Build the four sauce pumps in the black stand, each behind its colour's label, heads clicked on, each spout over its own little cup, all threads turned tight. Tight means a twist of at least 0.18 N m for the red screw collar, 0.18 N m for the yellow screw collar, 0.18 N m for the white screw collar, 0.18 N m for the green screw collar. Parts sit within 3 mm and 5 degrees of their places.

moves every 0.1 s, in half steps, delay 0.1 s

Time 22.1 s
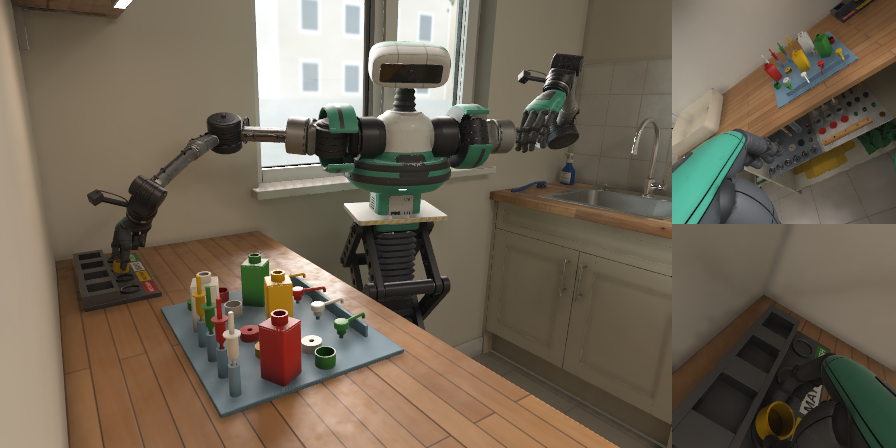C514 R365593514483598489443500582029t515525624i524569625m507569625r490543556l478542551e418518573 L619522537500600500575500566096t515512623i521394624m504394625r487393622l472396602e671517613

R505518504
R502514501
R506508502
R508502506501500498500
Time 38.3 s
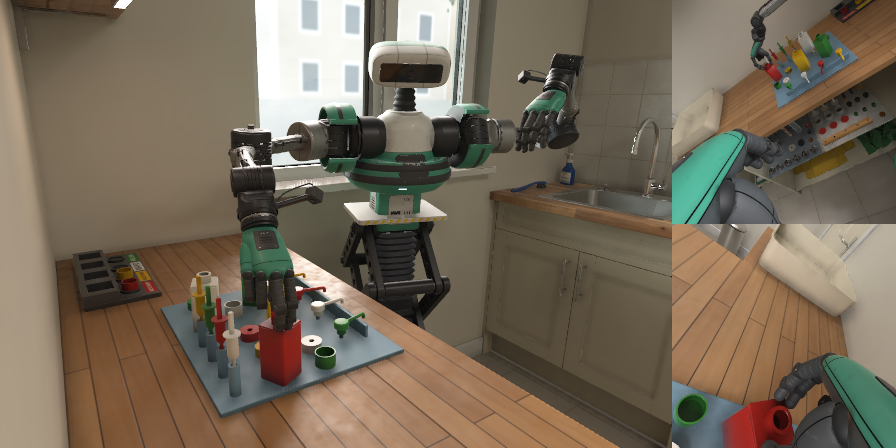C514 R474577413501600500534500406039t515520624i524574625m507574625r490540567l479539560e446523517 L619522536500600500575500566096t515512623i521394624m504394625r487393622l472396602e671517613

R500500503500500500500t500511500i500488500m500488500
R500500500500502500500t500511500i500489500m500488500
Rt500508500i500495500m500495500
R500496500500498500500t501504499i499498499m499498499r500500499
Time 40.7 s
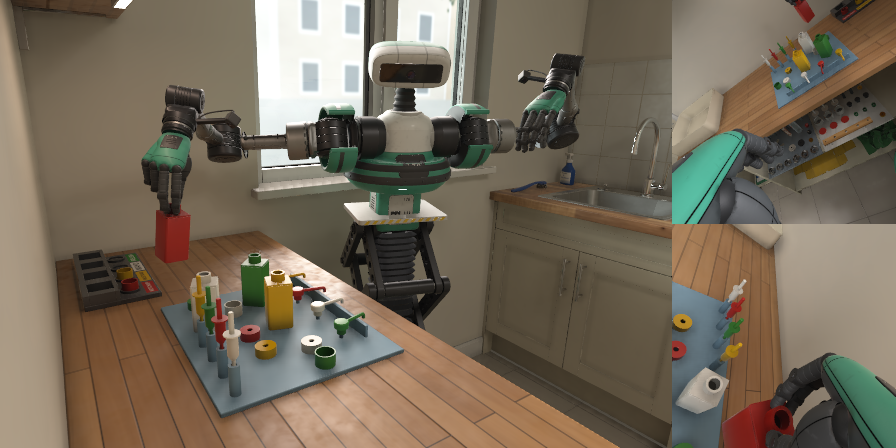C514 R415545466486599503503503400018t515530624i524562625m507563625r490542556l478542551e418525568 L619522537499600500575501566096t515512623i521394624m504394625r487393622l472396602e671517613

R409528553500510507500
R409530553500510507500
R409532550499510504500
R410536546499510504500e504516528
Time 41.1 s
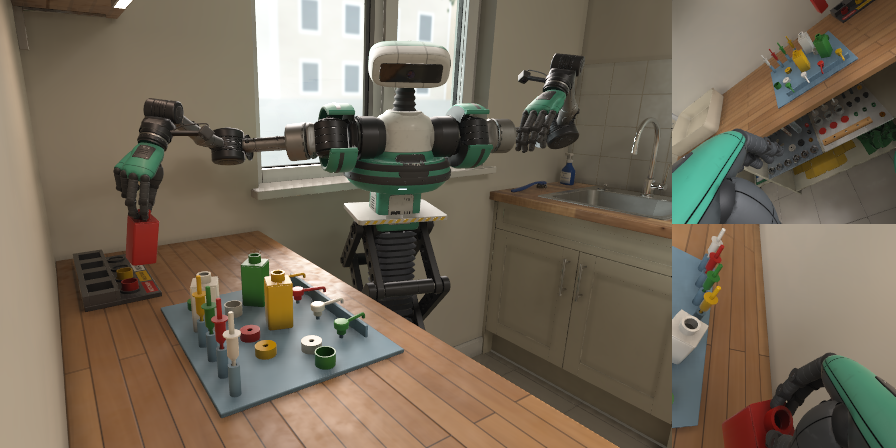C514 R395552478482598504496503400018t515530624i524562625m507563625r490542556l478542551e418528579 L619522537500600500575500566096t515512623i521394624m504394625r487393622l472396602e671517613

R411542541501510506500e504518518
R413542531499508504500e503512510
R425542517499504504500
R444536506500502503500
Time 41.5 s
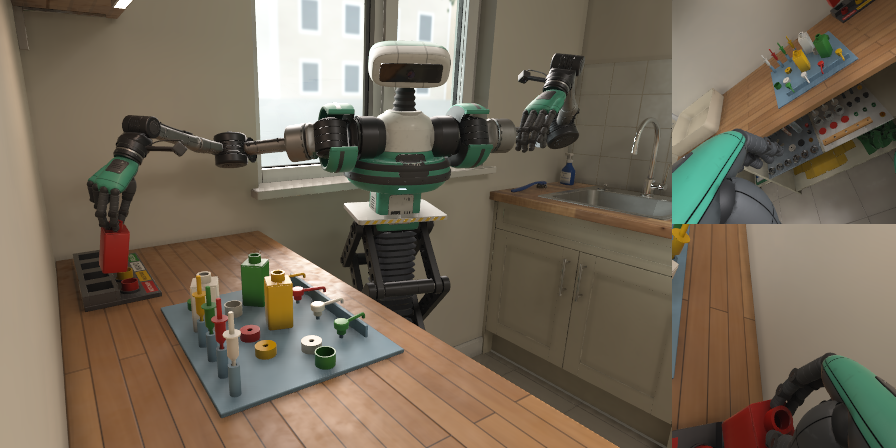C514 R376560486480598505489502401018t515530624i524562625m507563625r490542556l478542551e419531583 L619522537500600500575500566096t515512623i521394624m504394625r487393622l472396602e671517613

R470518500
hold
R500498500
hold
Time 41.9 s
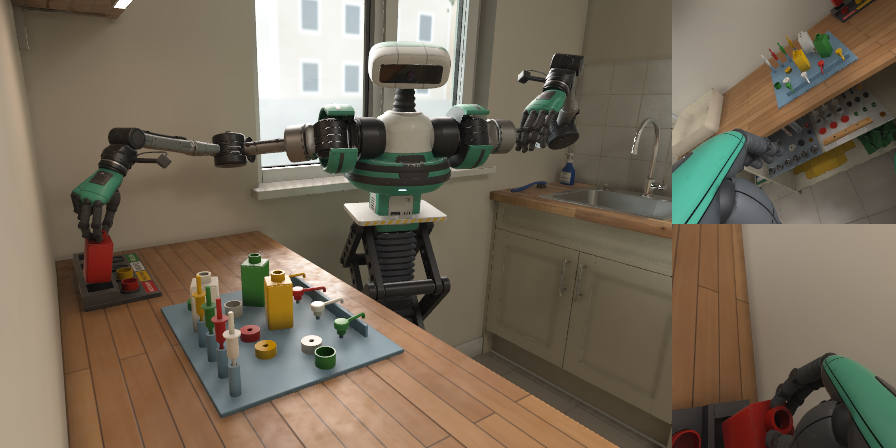C514 R368566487479598505488502401018t515530624i524562625m507563625r490542556l478542551e419531581 L619522536500600500575500566096t515512623i521394624m504394625r487393622l472396602e671517613

R500500500499502502500
R500508500498506503500
R502514501496508502500
R502514501
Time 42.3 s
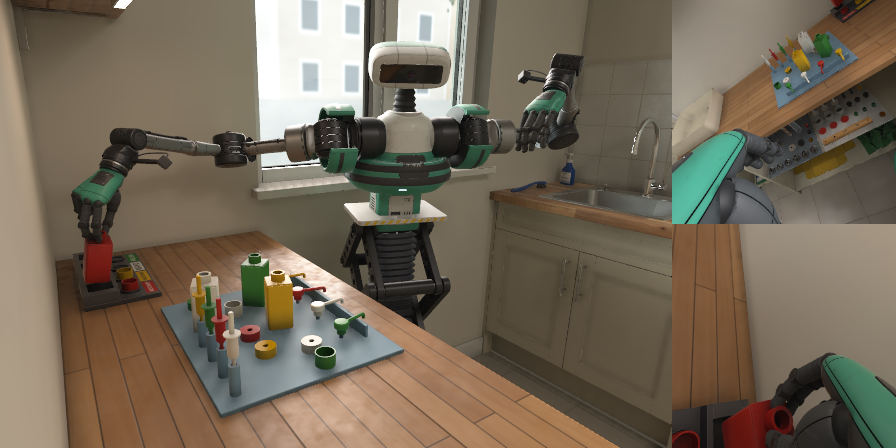C514 R368566487478597504486501401018t515530624i524562625m507563625r490542556l478542551e419531582 L619522536500600500575500566096t515512623i521394624m504394625r487393622l472396602e671517613

R499512502
R501510498
R502510497
R509506491
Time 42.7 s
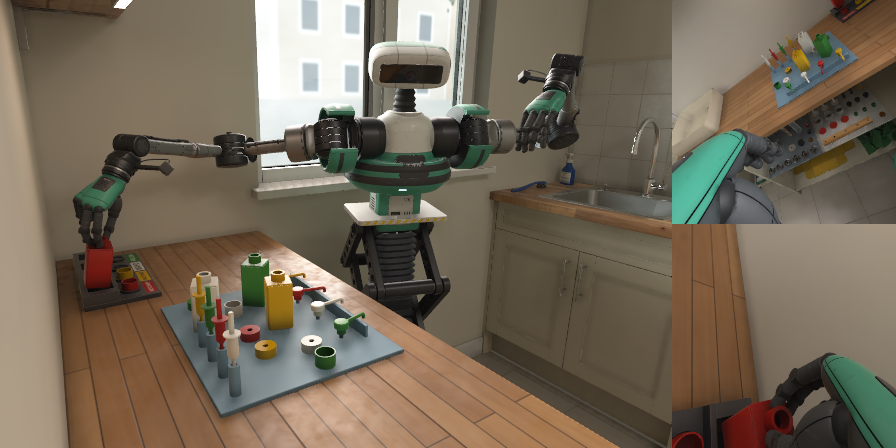C514 R368569487478597504484500401018t515530624i524562625m507563625r490542556l478542551e419531583 L619522537500600500575500566096t515512623i521394624m504394625r487393622l472396602e671517613

R514500491
R517498500
R515498511
R505500506500500497500
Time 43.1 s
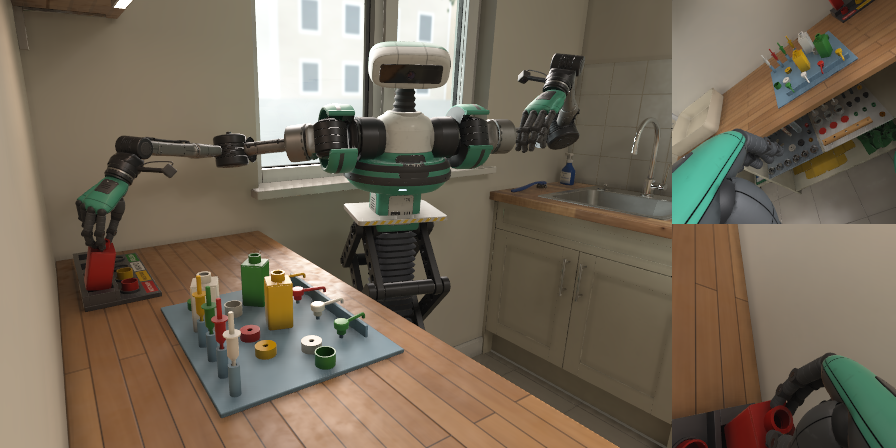C514 R370570486477597504484500401018t515530624i524562625m506563625r490542556l478542551e419531584 L619522536500600500575500566096t515512623i521394624m504394625r487393622l472396602e671517613

R496502499498500493500
R490504497498500489500
R483506503499500484500
R479506505497500483500
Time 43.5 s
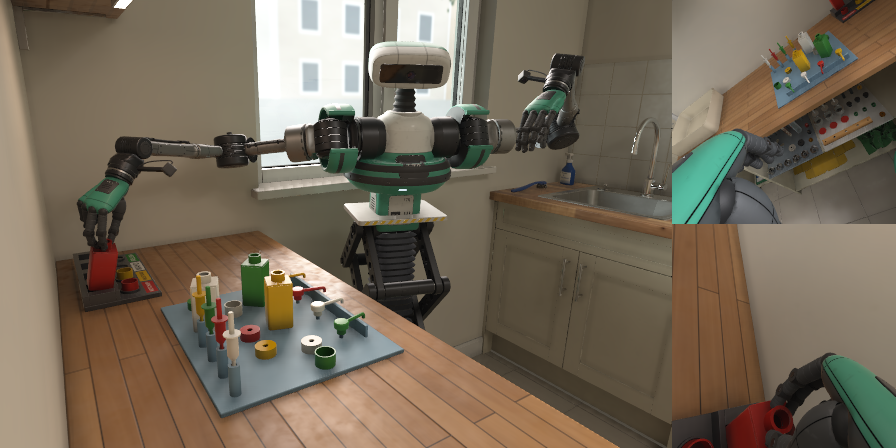C514 R370570487482598503484500401018t515530624i524562625m506563625r490542556l478542551e419532583 L619522537500600500575500566096t515512623i521394624m504394625r487393622l472396602e671517613

R478506506496500482500
R475508507496502482500
R476508505495500484500
R485504504497500490500
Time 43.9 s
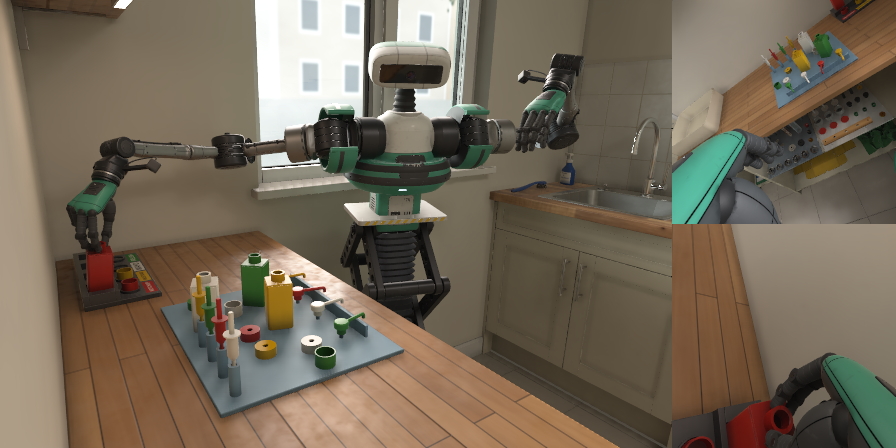C514 R366572488495600501484500401018t515530624i524562625m506563625r490542556l478542551e419532579 L619522537500600500575500566096t515512623i521394624m504394625r487393622l472396602e671517613

hold
hold
hold
R496506502
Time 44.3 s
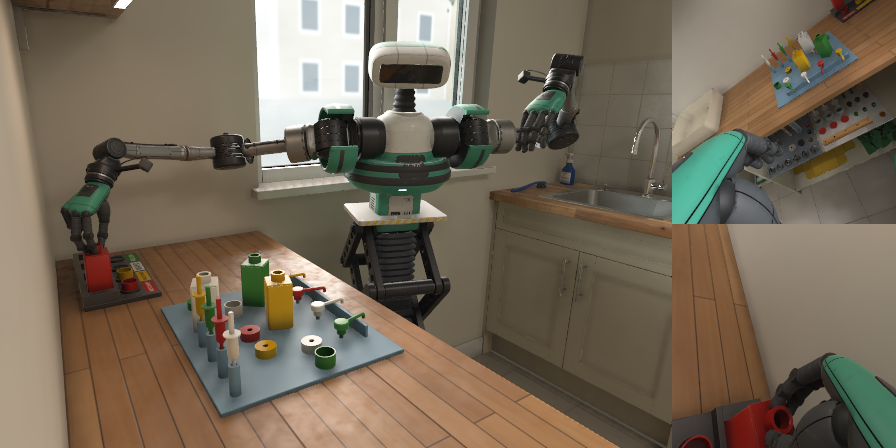C514 R364573488499600499484499401018t515530624i524562625m506563625r490542556l478542551e419531577 L619522536500600500575500566096t515512623i521394624m504394625r487393622l472396602e671517613

R493512502
R494514501
R500514500
hold
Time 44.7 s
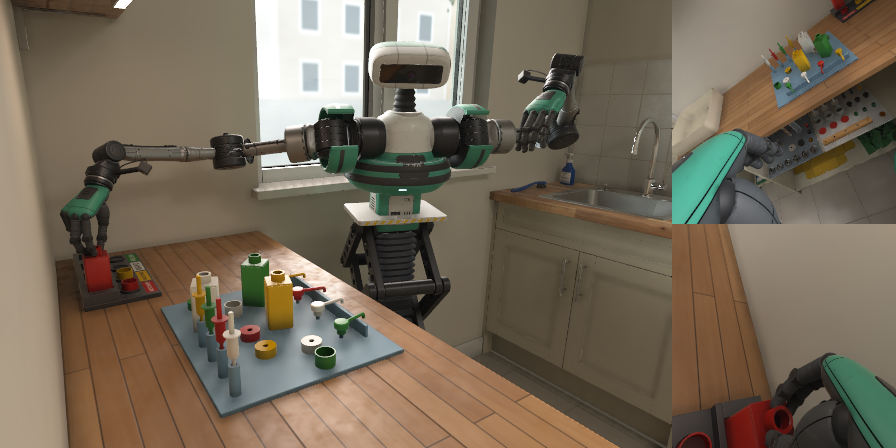C514 R363575488499600500484499401018t515530624i524562625m506563625r490542556l478542551e419532576 L619522537500600500575500566096t515512623i521394624m504394625r487393622l472396602e671517613

hold
R500502500t503521493i498489496m499490496r500501500
R500502500500498500500t501507498i499496499m500496499
R500502500500500500500t500499500i500501500m500501500r500499500
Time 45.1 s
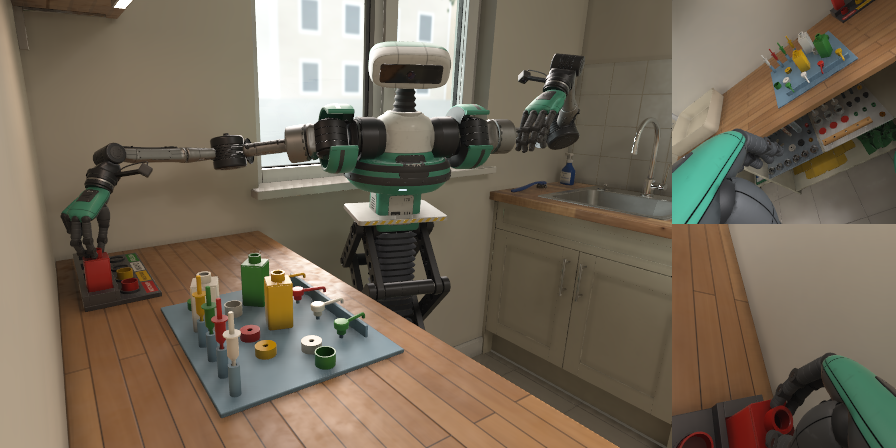C514 R363576488499600499484499401018t515530624i524562625m506563625r490542556l478542551e419532577 L619522537500600500575500566096t515512623i521394624m504394625r487393622l472396602e671517613

R500502500500502500500t500499500i500501500r500499500
Rt500499500i500502500m500502500
R502496501501498498500t500498500i500503500m500502500
R512472501t501495500i500507500m500506500r500500501l500499501
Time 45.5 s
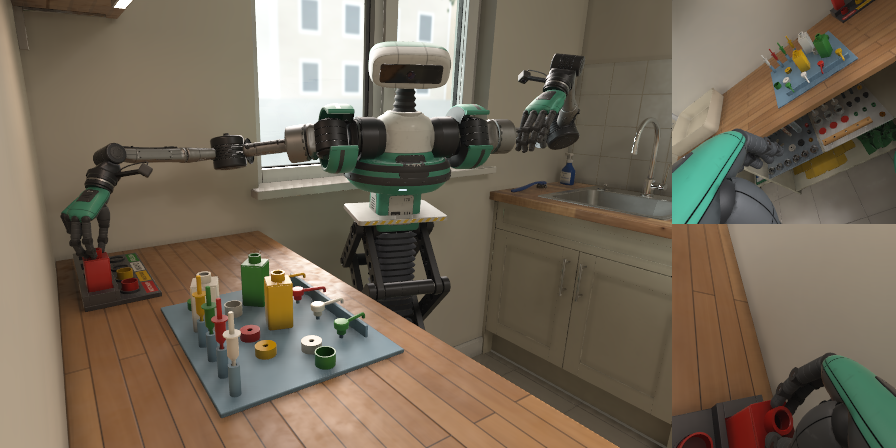C514 R363576488499600499483499401022t514528624i524564625m506565625r490542556l478542551e419532577 L619522537500600500575500566096t515512623i521394624m504394625r487393622l472396602e671517613

R527444500500500500500t501490500i500512500m500511500r500498503l500498504
R558436492500502500500t501490500i500511500m500511500r500499506l500499503
R583444481m500507500r500499504l501498503e503502527
R597460469500502500500r500500503l501499504e503506520
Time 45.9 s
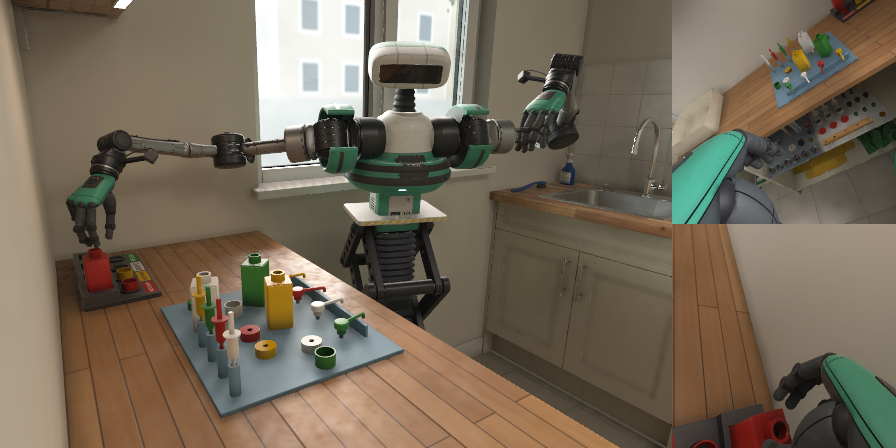C514 R370566488500600499484499401042t515519624i524576625m506576625r490540560l478540554e419531580 L619522536500600500575500566096t515512623i521394624m504394625r487393622l472396602e671517613

R599472459r500500502e501500508
R601486453501502498500r500500502l500501503e499498494
R602490448r500500502l500500502
R601496447500502497500r500500502
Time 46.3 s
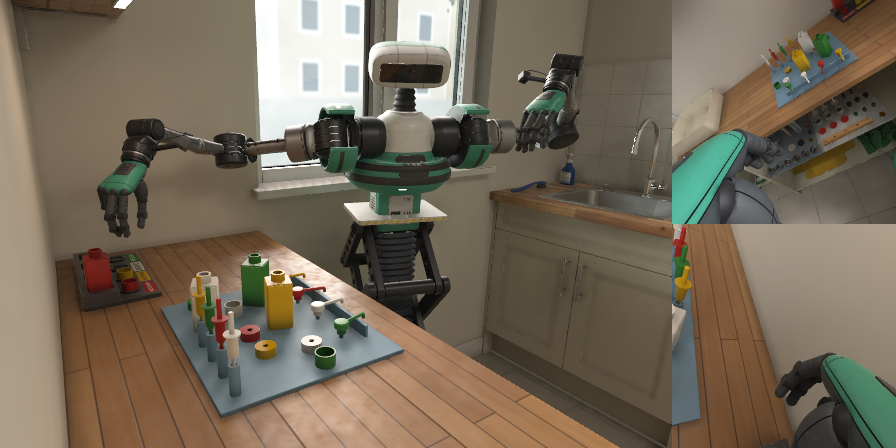C514 R391560480499600500482499402047t515516624i524578625m506578625r490540563l478539558e419531582 L619522537500600500575500566096t515512623i521394624m504394625r487393622l472396602e671517613

R599500449r500500502
R599504446500502500500
R597506445500502500500
R597510445500502500500
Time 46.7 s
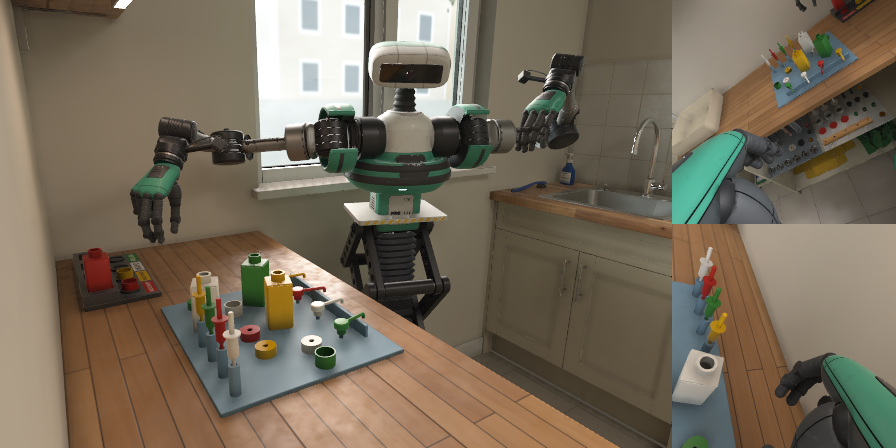C514 R413560469500600500480500402048t515516624i524578625m506578625r490540566l478539560e418528576 L619522537500600500575500566096t515512623i521394624m504394625r487393622l472396602e671517613

R597512445500502500500
R596514444500502500500
R596514444498502499500
R596518444498502499500
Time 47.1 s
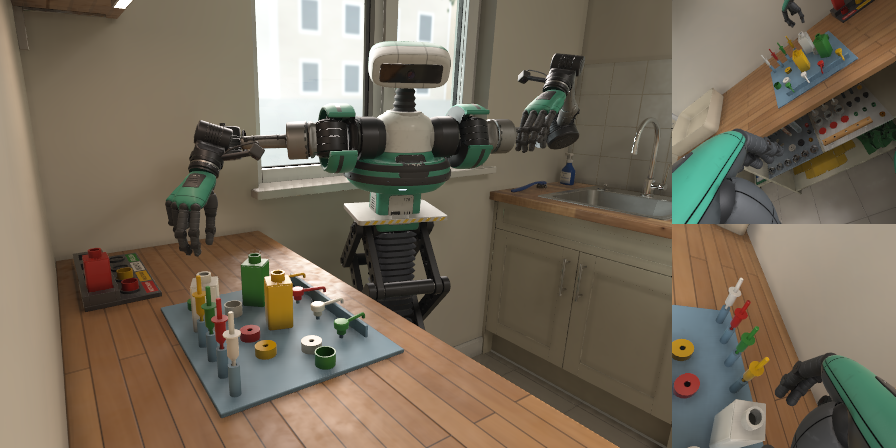C514 R434563457499600500479500402048t515516624i524578625m506578625r490540566l478539560e419524563 L619522537500600500575500566096t515512623i521394624m504394625r487393622l472396602e671517613

R596522444500502500500
R594524442500502500500
R593526444500502500500
R591530443e541482416
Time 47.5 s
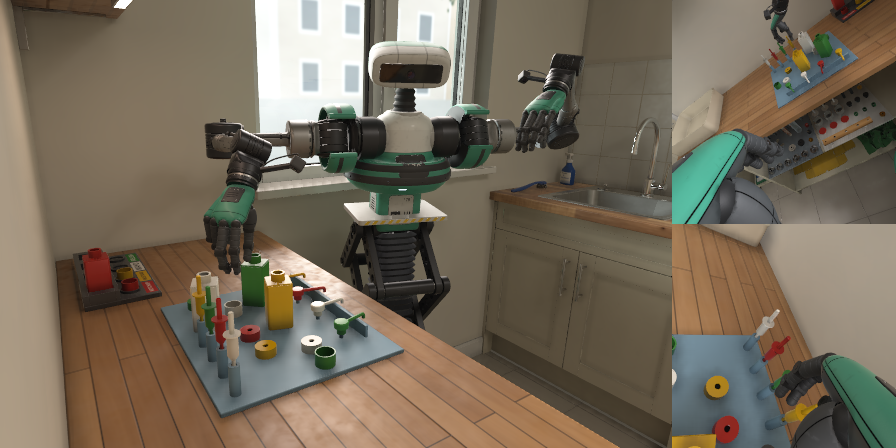C514 R455567445500600500477500403048t515516624i524578625m506578625r490540566l478539560e424521546 L619522537500600500575500566096t515512623i521394624m504394625r487393622l472396602e671517613

R590534444498502499500
R587534445497504500500
R586544447
R582552449
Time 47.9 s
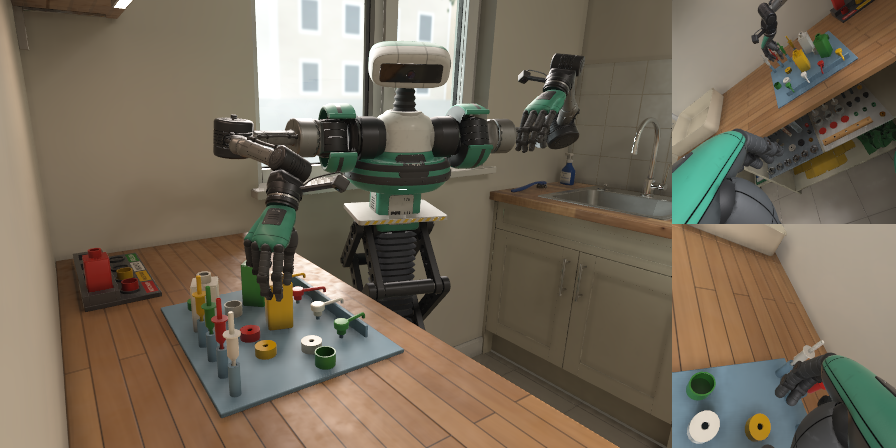C514 R475575433500600500475500403048t515516624i524578625m506578625r490540566l478539560e434518529 L619522537500600500575500566096t515512623i521394624m504394625r487393622l472396602e671517613

R574558453
R555560466498502499500
R533556479e540512470
R511536491e519504487
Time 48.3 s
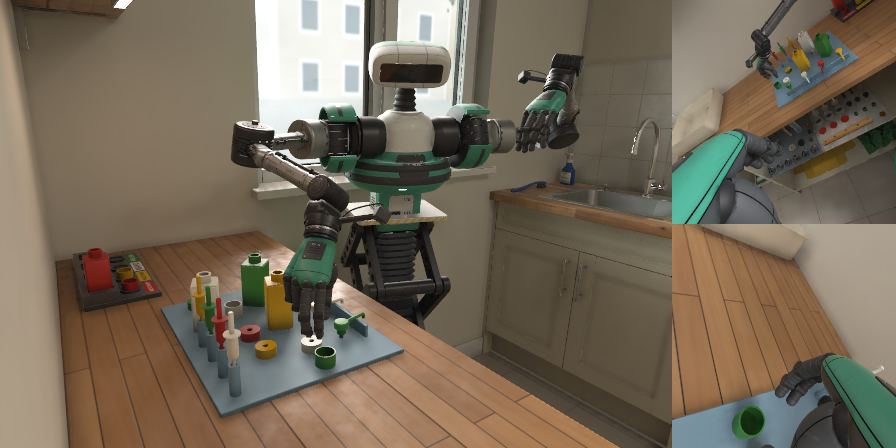C514 R491587423500600501474501403048t515516624i524578625m506578625r490540566l478539560e448521516 L619522536500600500575500566096t515512623i521394624m504394625r487393622l472396602e671517613

Re504502498
hold
hold
R497516500
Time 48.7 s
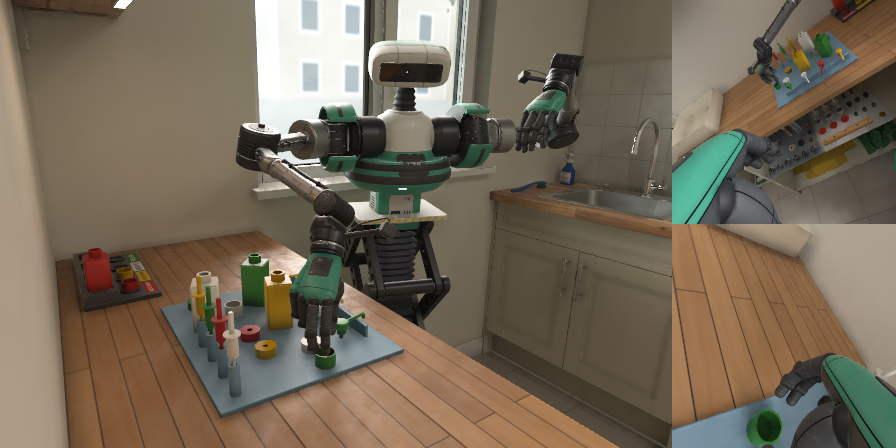C514 R492591422500600500474500404048t515516624i524578625m506578625r490540566l478539560e451522514 L619522537500600500575500566096t515512623i521394624m504394625r487393622l472396602e671517613

R497532500
R497536500500500503500
R499528502
R502516501
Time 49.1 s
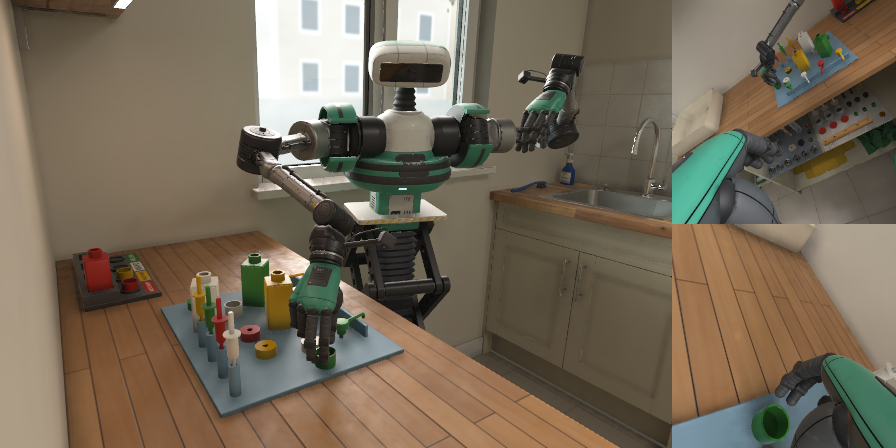C514 R492597422500600500474500404048t515516624i524578625m506578625r490540566l478539560e451524514 L619522536500600500575500566096t515512623i521394624m504394625r487393622l472396602e671517613

R500504500
hold
hold
R500500500500498500500t500505500i500494500m500494500
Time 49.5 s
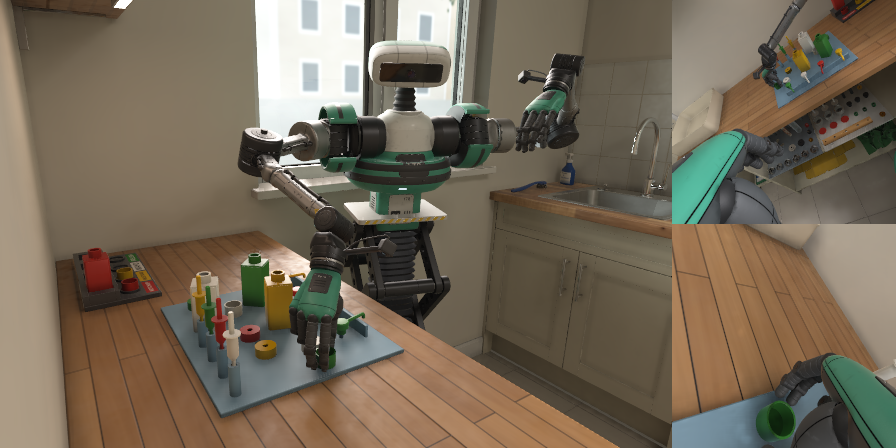C514 R492599422499600500474500404048t515516624i524578625m506578625r490540566l478539560e452525513 L619522537500600500575500566096t515512623i521394624m504394625r487393622l472396602e671517613

Rt500511500i500489500m500489500
Rt500511500i500489500m500488500
R497492500498504499500t500502500i499499500m500499500
R487466498t500505499i499498499m500499499r500500498l501501498
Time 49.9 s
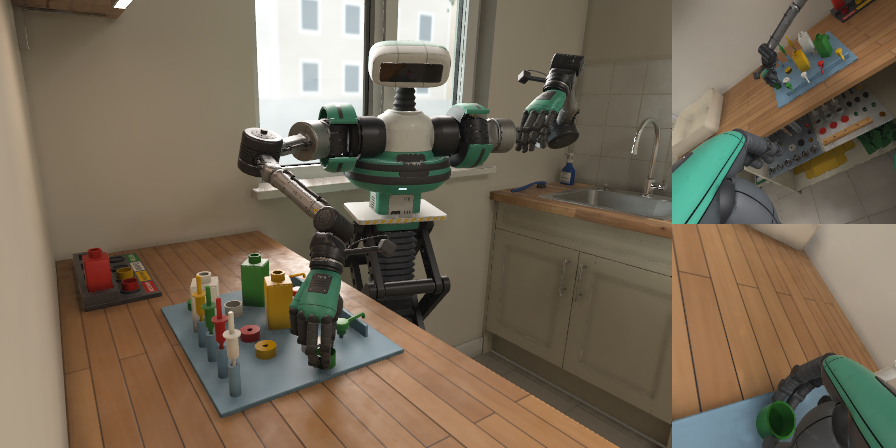C514 R492599422499600500474500403031t515523624i524569626m506569626r490540566l478539560e452525513 L619522536500600500575500566096t515512623i521394624m504394625r487393622l472396602e671517613

R475438494500506500500t501511498i499496499m500497498r500500497
R456420500500514500500t501511498i499494499m500495498r500500497l501501497
R440418511499524502500t501512497i499493498m500493498r500500497
R428424524499528502500i499492498r500500497l500500498e462468532
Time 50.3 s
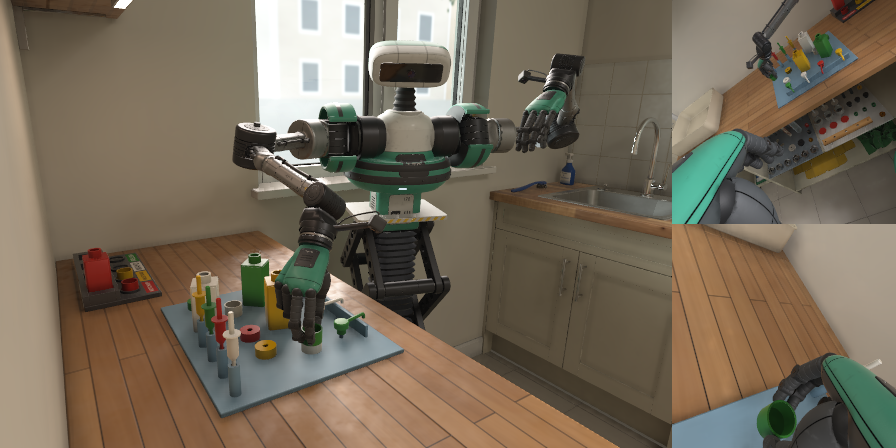C514 R484585422499600499466499406030t515525624i524570625m506569625r490540563l479540557e448521516 L619522536499600500575500566096t515512623i521394624m504394625r487393622l472396602e671517613

R421434537500530503500r500500497l500500498e458476537
R416446547500532503500r500500497l500500498e454486546
R414456553499534502500r500501497l500501498
R415462559499534502500
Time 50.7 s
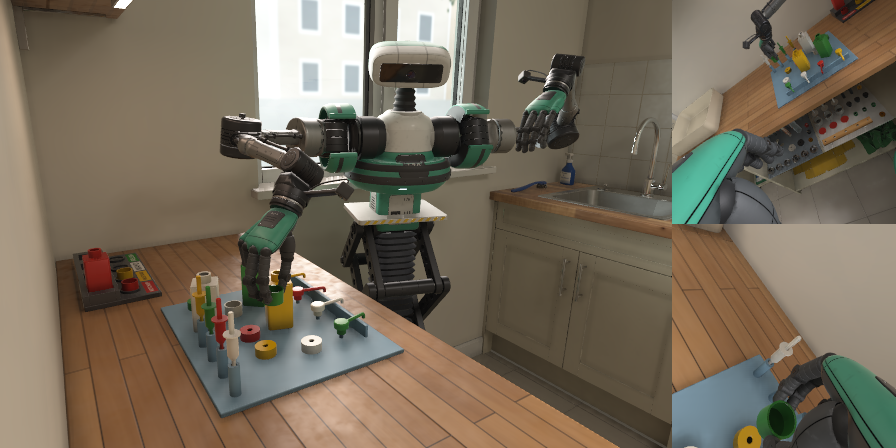C514 R467572430498600498446497416029t515524624i524569625m506568625r490540559l479540554e439517524 L619522536499600500575500566096t515512623i521394624m504394625r487393622l472396602e671517613

R414476566499536502500r500501498l500501498
R413482568498536503500
R415486569498536503500
R416490570499538502500r500501499l500501499
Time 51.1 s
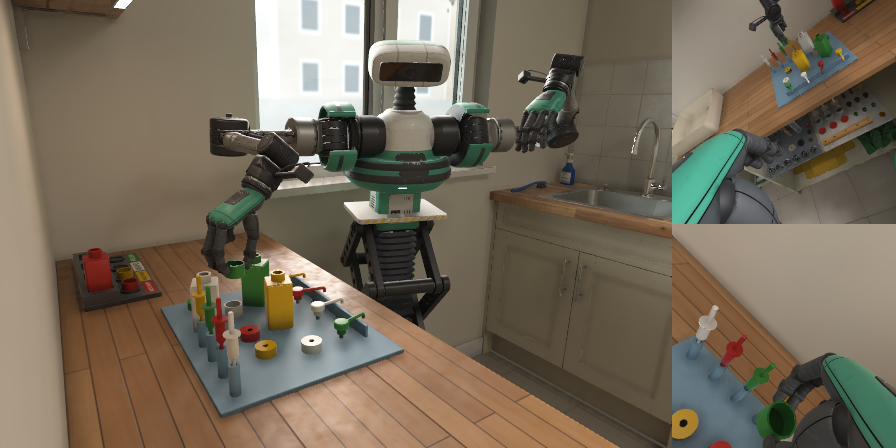C514 R448567444496600496426494433029t515524624i524569625m506568625r490541557l478541552e429517536 L619522537499600500575500566096t515512623i521394624m504394625r487393622l472396602e671517614

R417494573499538502500
R419498574498538503500
R421500574498538503500t500512498r499501499e479520559
R421502574497538500500e484522560
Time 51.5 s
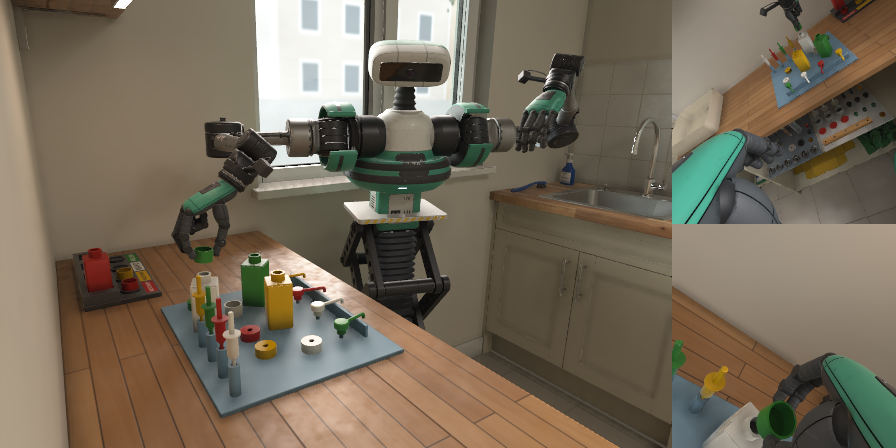C514 R431565459493600495410492457029t515524624i524569625m506568625r490542556l478542551e423520550 L619522537499600500575500566096t515512623i521394624m504394625r487393622l472396602e671517614

R421504574497538500500e486520559
R424506573496538502500e490516557
R426510575496538502500e493518554
R426510575497538500500e495520554
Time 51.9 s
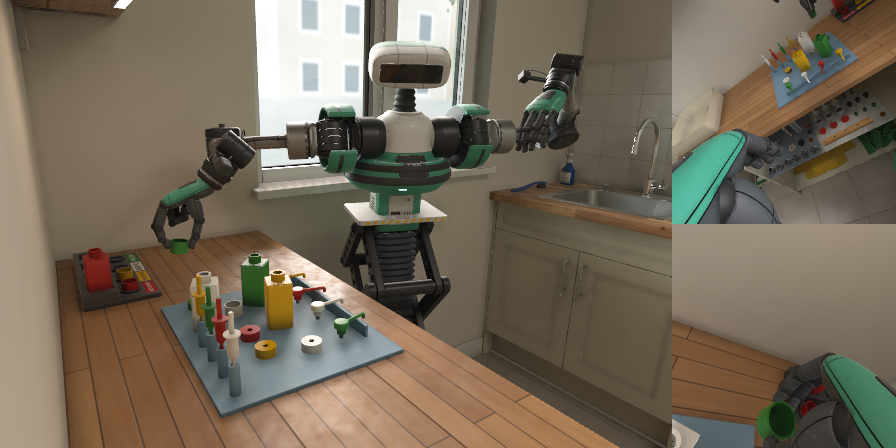C514 R414566475492599494402491484030t515524624i524569625m506568625r489543556l478542551e419525563 L619522536500600500575500566096t515512623i521394624m504394625r487393622l472396602e671517613

R426512575497538500500
R426514575494538501500
R426516577494538501500
R426516577494538501500
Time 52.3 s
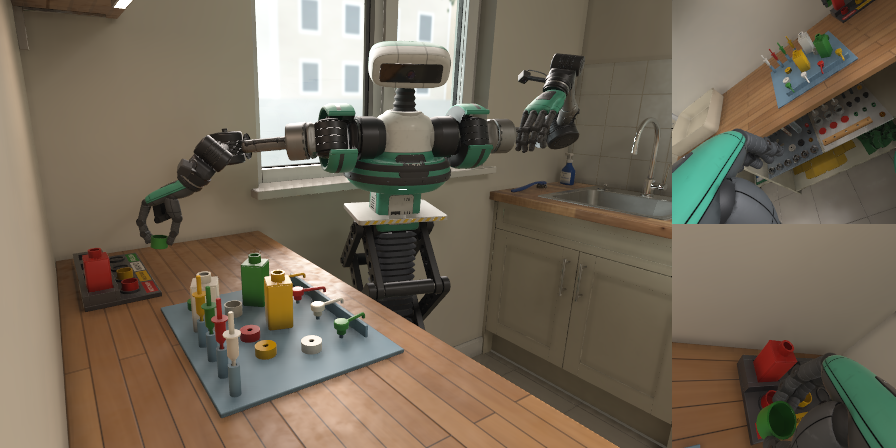C514 R397569491490599492401491513030t515524624i524569625m506568625r489543556l478542551e418528575 L619522536500600500575500566096t515512623i521394624m504394625r487393622l472396602e671517613

R426516577496536502500
R425518579496536499500e507514545
R425520579496536499500e509520539
R428524579494536501500
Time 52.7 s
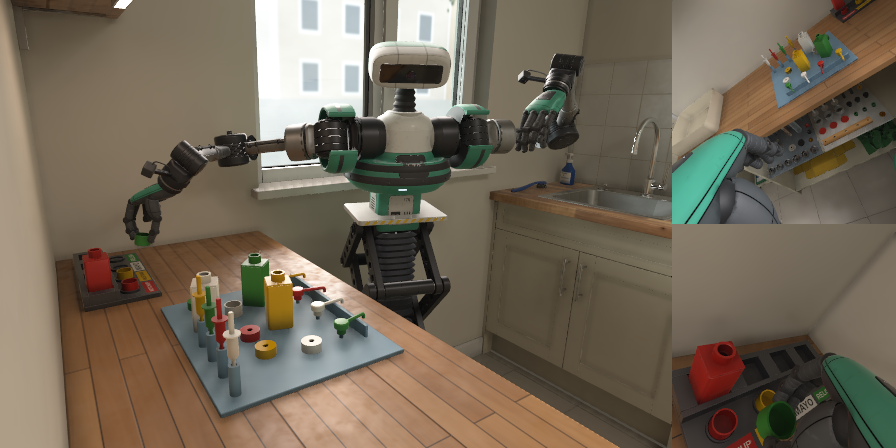C514 R381573508488599492409492540030t515524624i524569625m506568625r489543556l478542551e419531586 L619522537500600500575500566096t515512623i521394624m504394625r487393622l472396602e671517613

R428524579494534501500
R427526580494534501500
R428526579494534501500
R431530578494532501500
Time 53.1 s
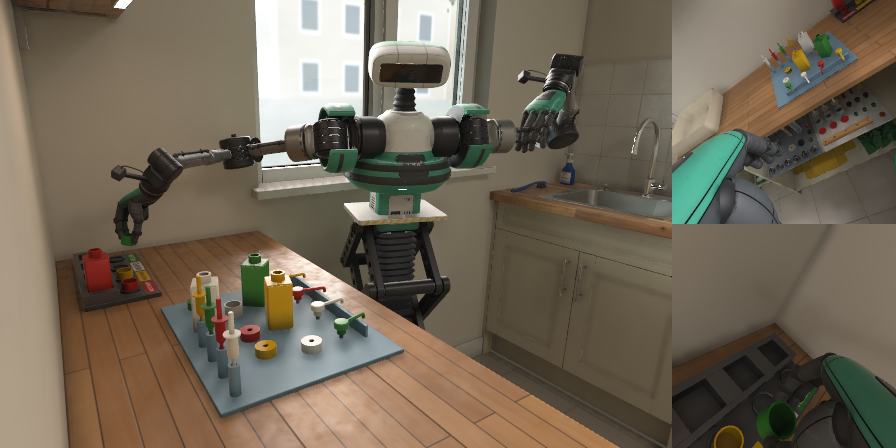C514 R365578525486599491422495562030t515524624i524569625m506568625r489543556l478542551e421533593 L619522537500600500575500566096t515512623i521394624m504394625r487393622l472396602e671517613

R432532576493530500500e508516516
R432536576493528500500t501513497i500494499m499495499r500501500
R436540574496526499500
R449540559497518500500
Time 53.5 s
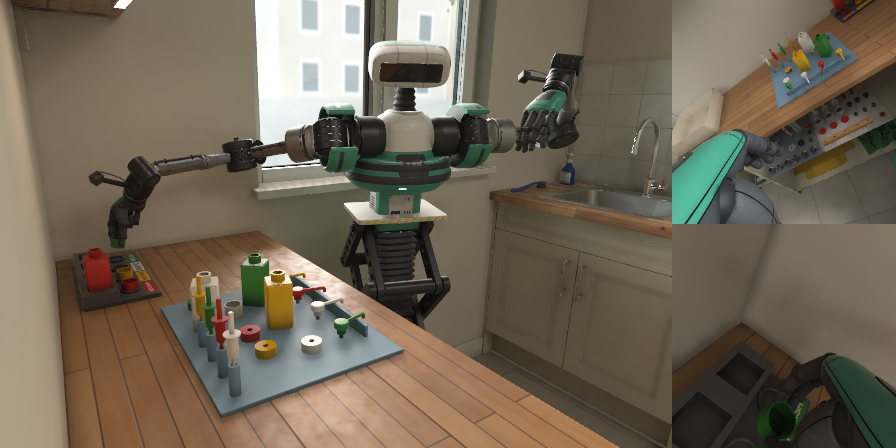C514 R350586541485598489438499578029t515524624i524569625m506568625r490543556l478542551e423536596 L619522537499600500575500566096t515512623i521394624m504394625r487393622l472396602e671517613

R465536541499510502500
R482524521
hold
hold
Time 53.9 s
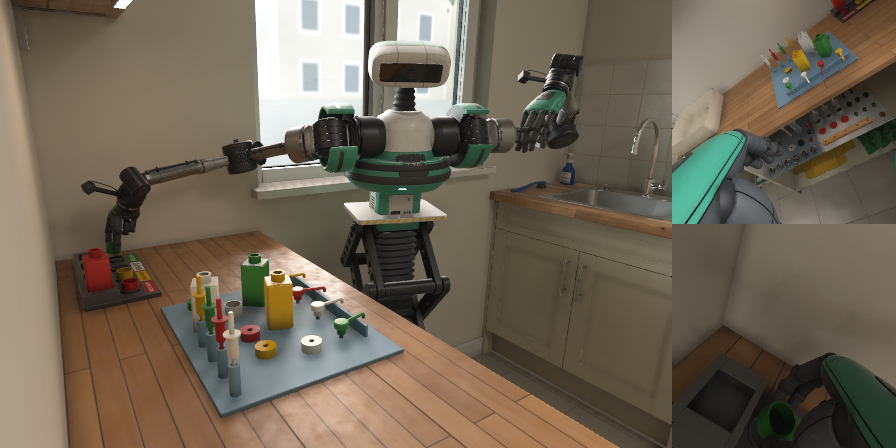C514 R343593549484598489443500582029t515525624i525569625m505569625r490543556l478542551e423537596 L619522537500600500575500566096t515512623i521394624m504394625r487393622l472396602e671517613

hold
R503510500500500503500
R506520499
R504520498
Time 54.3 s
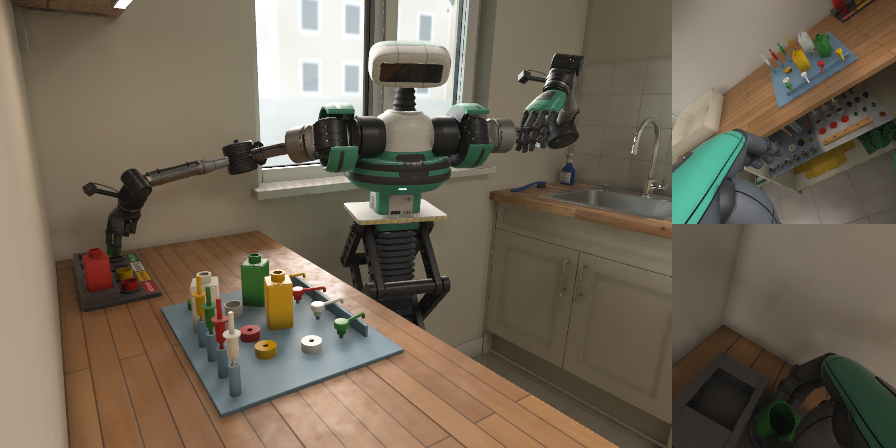C514 R343594549483598490443499582029t515525624i525569625m505569625r490543556l478542551e423538596 L619522537500600500575500566096t515512623i521394624m504394625r487393622l472396602e671517613

R501514498
R503506502
R506500505501500498500
R502500504507500488500
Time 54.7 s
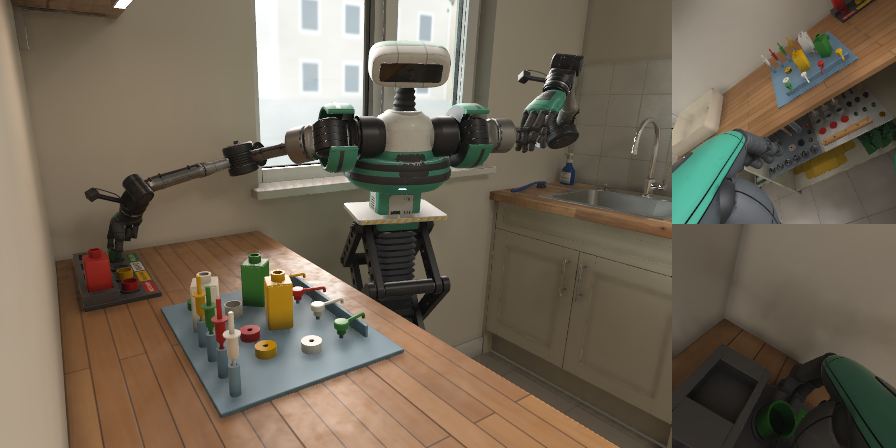C514 R344597549482598490443499582029t515525624i525569625m505569625r490543556l478542551e423538596 L619522536500600500575500566096t515512623i521394624m504394625r487393622l472396602e671517613

R497504498513500479500
R492506494515500476500
R492504494513500479500
R495502496508500489500
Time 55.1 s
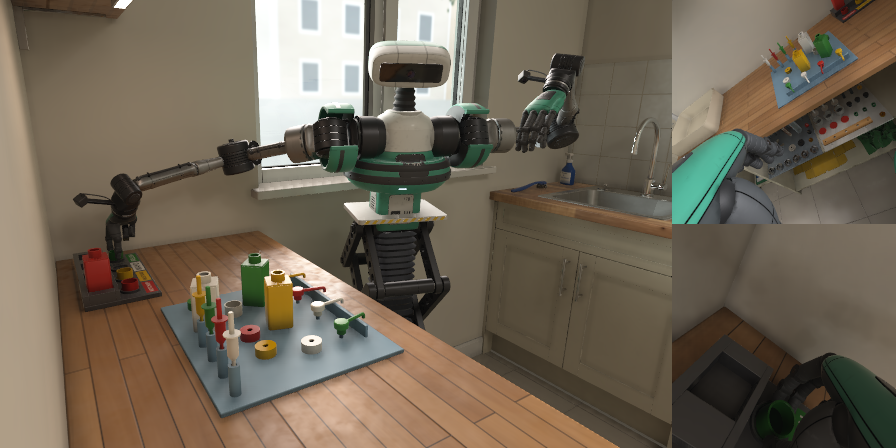C514 R344598549497600498443500582029t515525624i525569625m505568625r490543556l478542551e421537589 L619522536500600500575500566096t515512623i521394624m504394625r487393622l472396602e671517613

hold
hold
hold
R500500500500498500500t500509498i499495499m501496499
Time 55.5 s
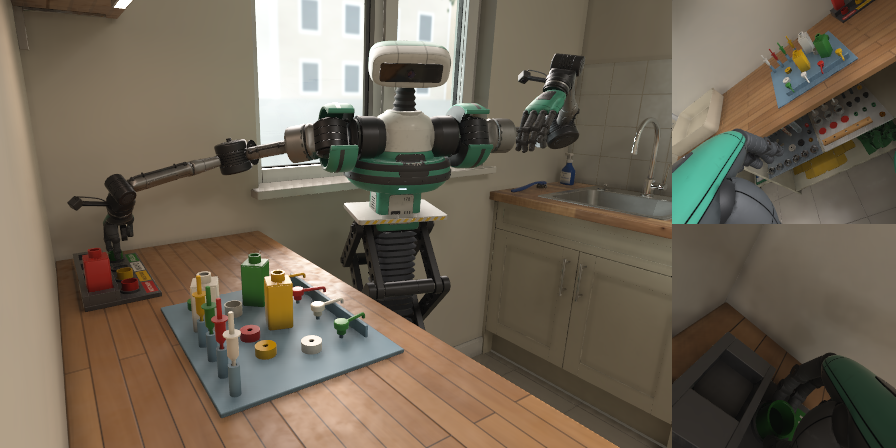C514 R343598548500600501443499582029t515525624i525569625m505568625r490543556l478542551e420536585 L619522537500600500575500566096t515512623i521394624m504394625r487393622l472396602e671517613

Rt500503500i499498500m500499500
R500498500500500500500t500499500i500501500m500501500
R500498500500502500500t500499500i500501500
Rt500499500i500502500m500502500
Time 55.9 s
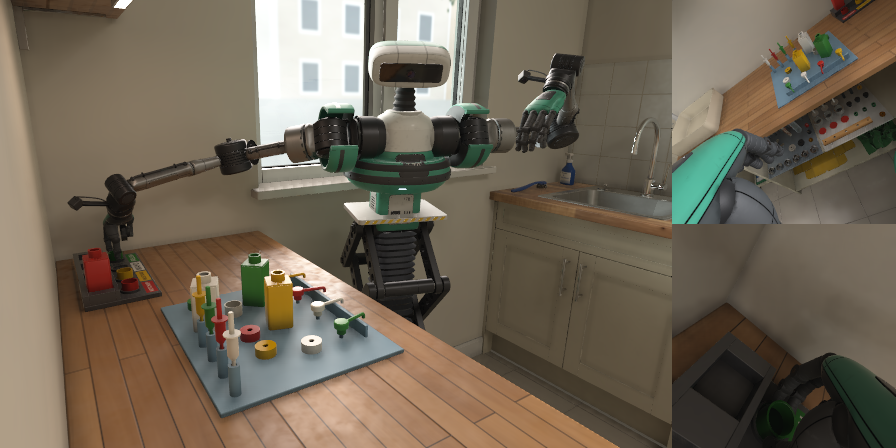C514 R343598548500600501443499582032t515523624i525570626m505569626r490543556l478542551e420536585 L619522537500600500575500566096t515512623i521394624m504394625r487393622l472396602e671517613

R501496498500498500500t500498500i500503500m500503500
R508468493t500495500i500505500m500506500r500499501l500499501
R517440483500498500500t500496500r500500503
R540436462500488500500i499502500r500499504l500499503
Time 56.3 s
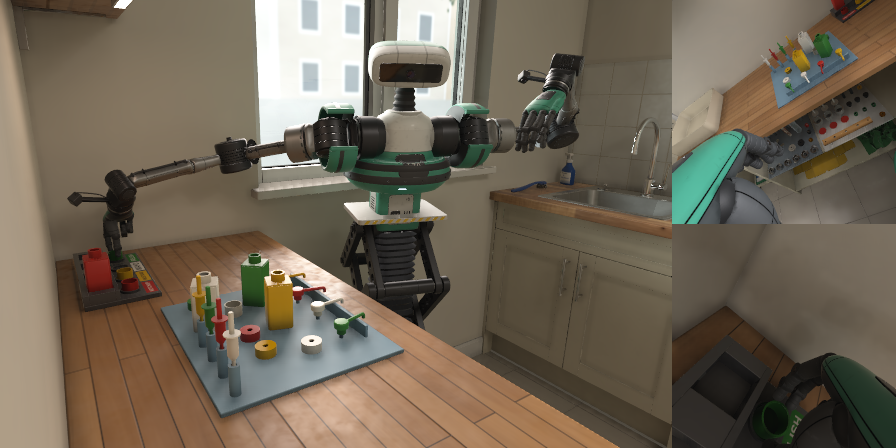C514 R344593547500600501442499581040t515520624i525575626m505574626r490543557l478542552e420535586 L619522536500600500575500566096t515512623i521394624m504394625r487393622l472396602e671517613

R564444443500474500500m501500500r500499503l501498506e506500529
R574452433500466500500m501500500r500498506l501499504
R576460429498464499500
R578466431500462497500r500499504l500500502
